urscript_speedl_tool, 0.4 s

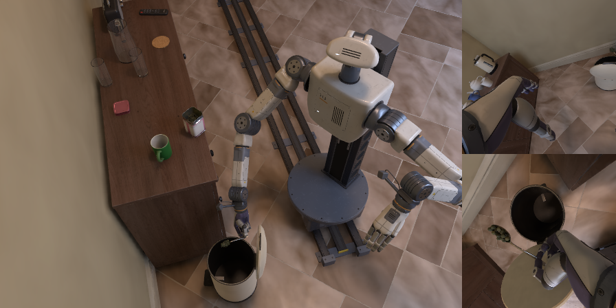R -59 1799 733, 35 30 -89, -30 93 20, 0, tips 18 37 105, 20 48 107, 7 45 63, -10 43 56, -22 41 51. L 401 1313 550, 0 100 0, 72 0 69, 96, tips 15 12 123, 21 -106 124, 4 -106 125, -13 -107 122, -28 -104 102. Base. Camera 2323, -6 83 56, 100 7 0

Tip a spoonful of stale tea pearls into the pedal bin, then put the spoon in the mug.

speedl(in_tool([0.000, 0.021, -0.034, -0.43, -0.34, -0.21]), a=5) # right
rq_move(255) # right
set_thumb([0.000, 0.000, 0.000]) # right
set_index([0.000, 0.000, 0.000]) # right
set_middle([0.000, 0.000, 0.000]) # right
set_ring([0.000, 0.000, 0.000]) # right
set_little([0.000, 0.000, 0.000]) # right
speedl(in_tool([0.000, 0.000, -0.001, 0.00, 0.00, 0.00]), a=5) # left
rq_move(0) # left
set_thumb([0.000, 0.000, 0.000]) # left
set_index([0.000, 0.000, 0.000]) # left
set_middle([0.000, 0.000, 0.000]) # left
set_ring([0.000, 0.000, 0.000]) # left
set_little([0.000, 0.000, 0.000]) # left
set_base([0.000, 0.000, 0.000])
